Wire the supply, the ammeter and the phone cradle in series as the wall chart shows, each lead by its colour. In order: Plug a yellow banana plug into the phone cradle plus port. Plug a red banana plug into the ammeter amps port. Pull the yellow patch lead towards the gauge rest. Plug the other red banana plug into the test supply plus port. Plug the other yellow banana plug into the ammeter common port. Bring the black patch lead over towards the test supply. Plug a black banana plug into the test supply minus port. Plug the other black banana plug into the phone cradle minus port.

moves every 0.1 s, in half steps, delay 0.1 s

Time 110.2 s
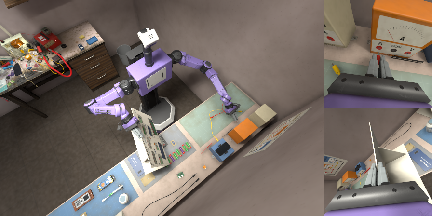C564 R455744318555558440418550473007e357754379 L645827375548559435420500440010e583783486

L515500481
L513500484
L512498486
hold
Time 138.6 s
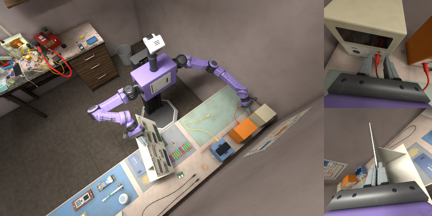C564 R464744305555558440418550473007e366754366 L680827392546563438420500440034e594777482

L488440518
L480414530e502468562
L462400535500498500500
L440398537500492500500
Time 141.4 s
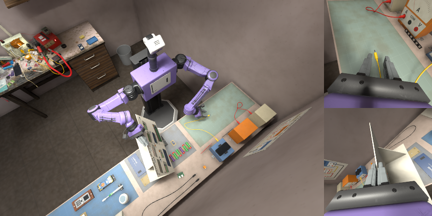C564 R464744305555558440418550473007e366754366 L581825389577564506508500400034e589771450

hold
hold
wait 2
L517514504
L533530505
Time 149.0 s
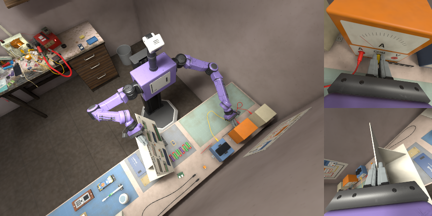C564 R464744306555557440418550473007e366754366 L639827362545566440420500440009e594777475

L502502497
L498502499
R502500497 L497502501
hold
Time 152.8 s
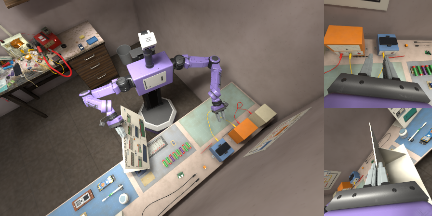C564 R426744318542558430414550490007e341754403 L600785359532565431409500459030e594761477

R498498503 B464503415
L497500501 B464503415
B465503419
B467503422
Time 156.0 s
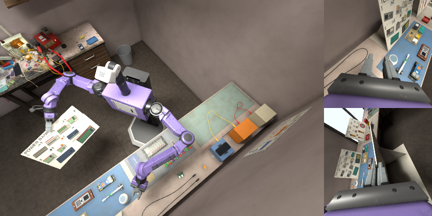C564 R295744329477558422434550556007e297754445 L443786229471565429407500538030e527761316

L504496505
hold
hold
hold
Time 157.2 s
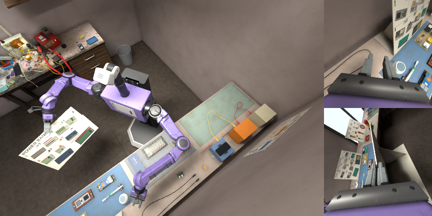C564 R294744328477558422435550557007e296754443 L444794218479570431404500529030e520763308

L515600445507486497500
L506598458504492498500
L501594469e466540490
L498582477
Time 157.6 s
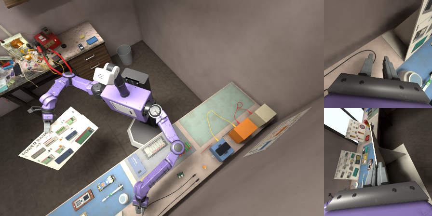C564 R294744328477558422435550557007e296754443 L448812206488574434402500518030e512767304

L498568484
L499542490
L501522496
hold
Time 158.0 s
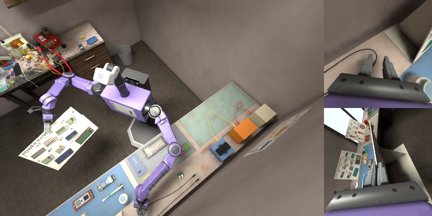C564 R294744328477558422435550557007e296754443 L448823203489575434401501517030e507773302

hold
hold
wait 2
L499512490500496500500
L497526479500490500500
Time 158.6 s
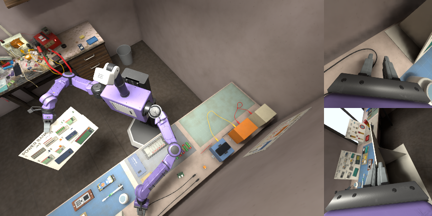C564 R294744328477558422435550557007e296754443 L448824202489575434401501517030e507773302

L496542466500486500500
L495550461500484500500
L497550465500486500500
L499546473500490500500
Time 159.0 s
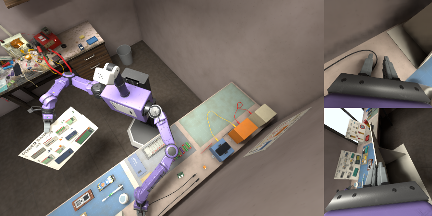C564 R294744328477558422435550557007e296754443 L447830198493575434401500511030e501775300

L499540483
L499532490
L499522494
hold
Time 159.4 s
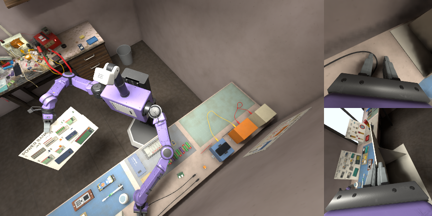C564 R294744328477558422435550557007e296754443 L447837194496575434400500507030e494778299

L501504498
hold
hold
L501504498500500500470
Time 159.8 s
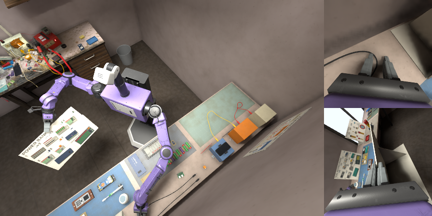C564 R294744328477558422435550557007e296754443 L447838194496575434400500507030e494778299

hold
hold
hold
hold
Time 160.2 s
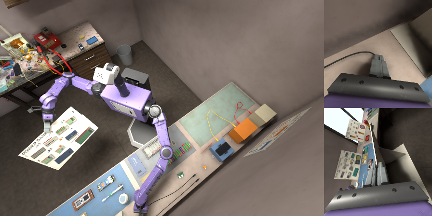C564 R294744328477558422435550557007e296754443 L446838194495574433400500507002e494778299

hold
L506482502
L511458502
L517430507
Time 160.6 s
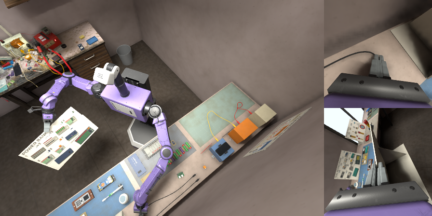C564 R294744328477558422435550557007e296754443 L446838194496575434400500507002e494778299

L520412513497500501500
L532400521
L541392525494500501500
L552388530494500501500e576462524
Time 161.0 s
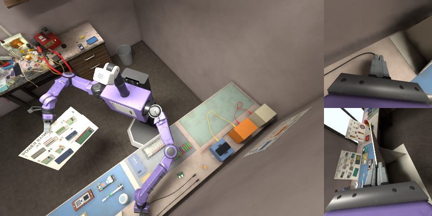C564 R294744328477558422435550557007e296754443 L450823196496574432400500507002e501773300

L558384531493500500500
L562382534493500500500
L561380535493500500500
L561380535493500500500
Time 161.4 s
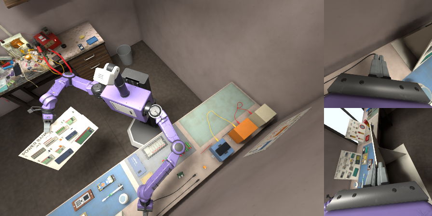C564 R294744328477558422435550557007e296754443 L459805201496571430400500507002e513767304

L561380535493500500500
L561382535493500500500
L561382535492500502500
L561382535492500502500
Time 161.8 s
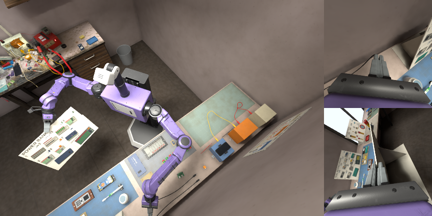C564 R294744328477558422435550557007e296754443 L469786207496568427400501507002e523760311

L563384535492500502500
L565384536490500501500
L565386536490500501500
L566386539490500501500
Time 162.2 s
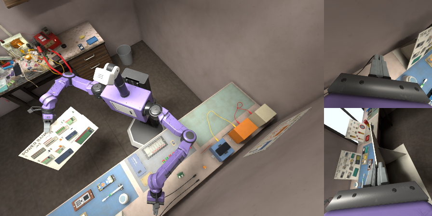C564 R294744328477558422435550557007e296754443 L479768212495564423400500507002e530756317

L567386540490500501500
L567386540490500501500
L570388539490500501500
L570388539487500501500
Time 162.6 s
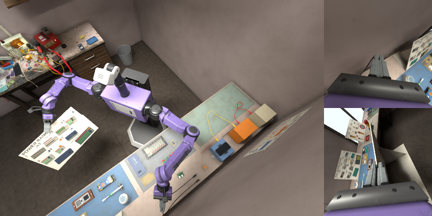C564 R294744328477558422435550557007e296754443 L488752218495560420400500507002e535753324

L572390540487500501500
L572390540487498501500
L571390542487500501500
L571390542487500501500
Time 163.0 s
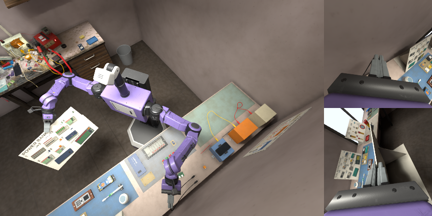C564 R294744328477558422435550557007e296754443 L500732225495554416400500507002e538752329

L571390542488500499500
L570390539488500499500
L569390541490498501500
L561386542487498501500
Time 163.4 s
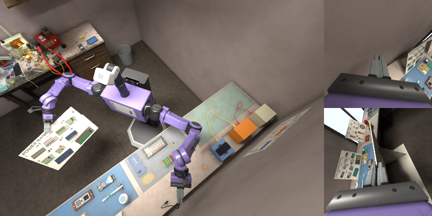C564 R294744328477558422435550557007e296754443 L512714232494548413400501507002e539750330

L547382545487498501500
L520380549486500500500
L494380553487500501500
L474382554487500501500e466452468
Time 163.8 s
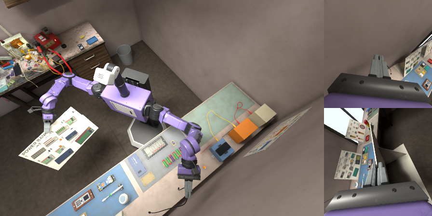C564 R294744328477558422435550557007e296754443 L518696239494542409400500507002e537746328

L465386553487500501500e463448469
L467404546487500501500
L475426534
L486454522
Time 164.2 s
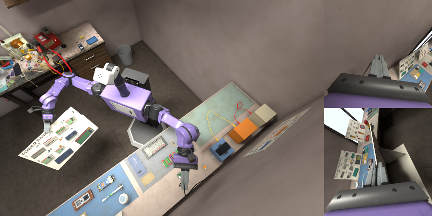C564 R294744328477558422435550557007e296754443 L513678247494536407400500507002e532738323

hold
hold
hold
hold
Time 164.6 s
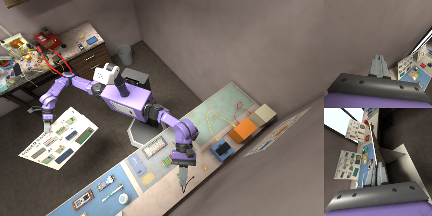C564 R294744328477558422435550557007e296754443 L512674249494535406400500506002e530735322

hold
hold
hold
hold
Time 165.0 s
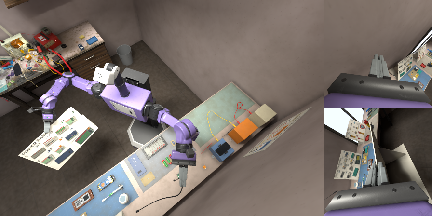C564 R294744328477558422435550557007e296754443 L512674249494535406400500506002e530735322

hold
hold
hold
hold
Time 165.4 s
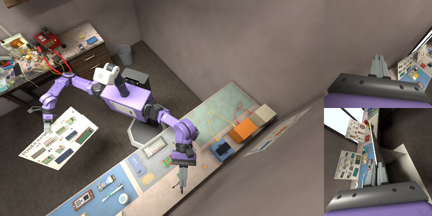C564 R294744328477558422435550557007e296754443 L512674249494535406400500506002e530735322

hold
hold
hold
hold
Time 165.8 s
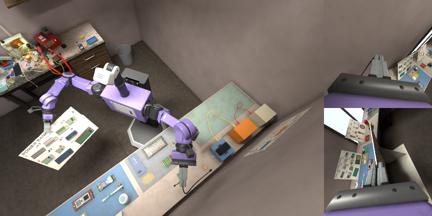C564 R294744328477558422435550557007e296754443 L512674249494535406400500506002e530735322

hold
hold
hold
hold
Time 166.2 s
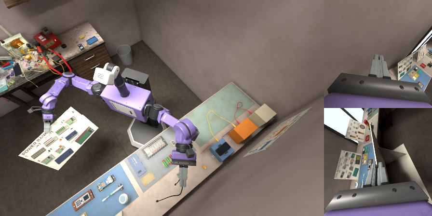C564 R294744328477558422435550557007e296754443 L512674249494535406400500506002e530735322

hold
hold
hold
hold
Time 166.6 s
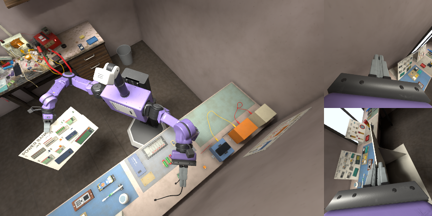C564 R294744328477558422435550557007e296754443 L512674249494535406400500506002e530735322

hold
hold
hold
hold
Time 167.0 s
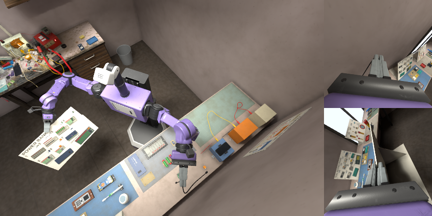C564 R294744328477558422435550557007e296754443 L512674249494535406400500506002e530735322

hold
hold
hold
hold
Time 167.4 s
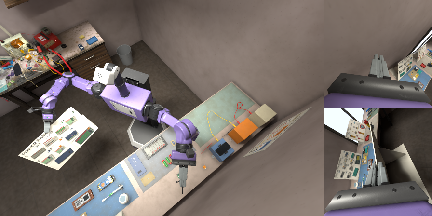C564 R294744328477558422435550557007e296754443 L512674249494535406400500506002e530735322

hold
hold
hold
hold
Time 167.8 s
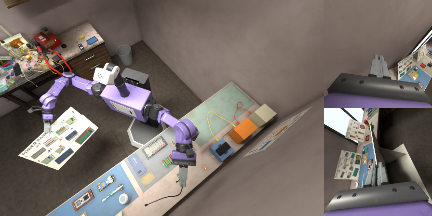C564 R294744328477558422435550557007e296754443 L512674249494535406400500506002e530735322

hold
hold
hold
hold
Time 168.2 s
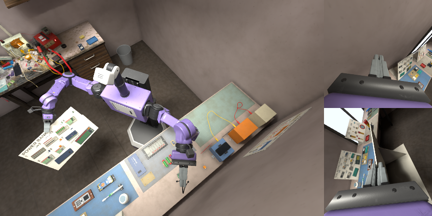C564 R294744328477558422435550557007e296754443 L512674249494535406400500506002e530735322

hold
hold
hold
B497500501
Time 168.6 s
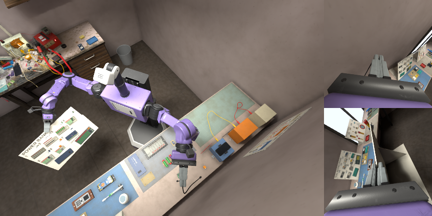C564 R294744328477558422435550557007e296754443 L512674249494535406400500506002e530735322

B491500503
B482500506
B472500510
B463499514
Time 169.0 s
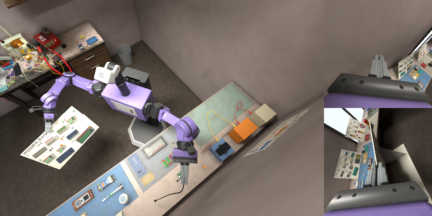C564 R296745330477558422434550556007e297754445 L514675253495535406400500506002e531735326

B454499518
B447499520
B440499520
B435499523
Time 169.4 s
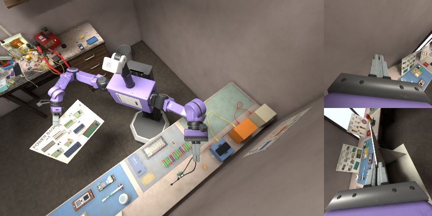C564 R305744340481558421432550553007e302754455 L527674272499535406400500501002e541735347

B431498525
R502496504 L503498507 B427498527
B425498527
B424498525
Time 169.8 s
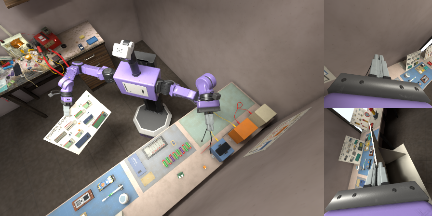C564 R322744359487558419428550548007e308754472 L548674310506535406400500493002e555735380

B425498526
B426498526
B429498525
B433498523
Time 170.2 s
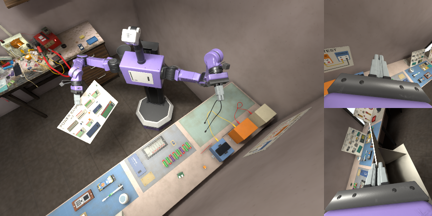C564 R336744380493558419424550542007e314754491 L566674348513535407401500486002e567735418

B439499521
B445499518
L497500493 B453499517
L497500493 B460499515
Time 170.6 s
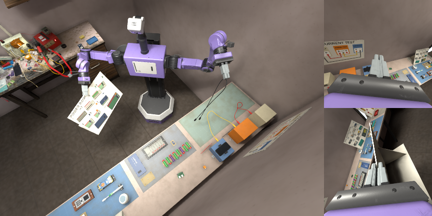C564 R346744398498558418422550538007e318754508 L578674379518534408402500480002e575735450

R499500497 B469499510
B478500506
B489500503
hold
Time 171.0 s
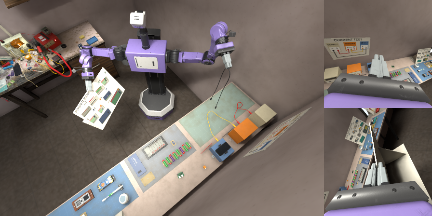C564 R351744407500558418421550535007e320754517 L582674394521534408403500478002e578735468

hold
hold
hold
hold
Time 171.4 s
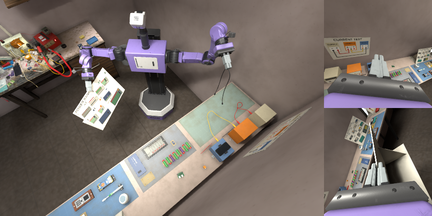C564 R351744406500558419421550536007e320754518 L582674393521535409403500478002e578735469

hold
hold
hold
hold
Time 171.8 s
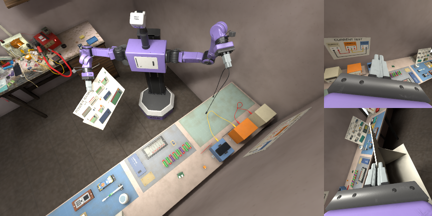C564 R351744406500558418421550535007e320754517 L582674394521535409403500477002e579735469

hold
hold
L483502486500498500500
L463504469
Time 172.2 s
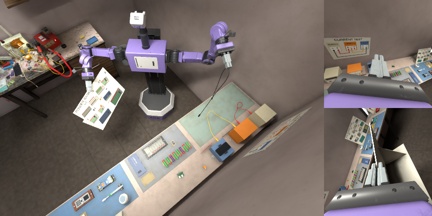C564 R351744406500558418421550535007e320754517 L582674394521535409403500477002e579735469

L442506447503496499500
L426506434504494501500
L417506426
L413508425503494502500
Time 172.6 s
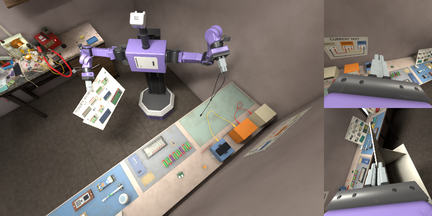C564 R351744406500558418421550535007e320754517 L575675387523536409403500476002e576733465

L413508425502494501500
L413508425502492501500
L414508424502492501500
L412508423502494501500
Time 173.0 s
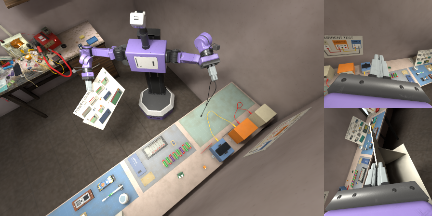C564 R351744406500558418421550535007e320754517 L560676373526538411404500472002e570729457

L412506423502494501500e434476444
L413506425503494499500
L413508425503494499500
L416508428503494499500
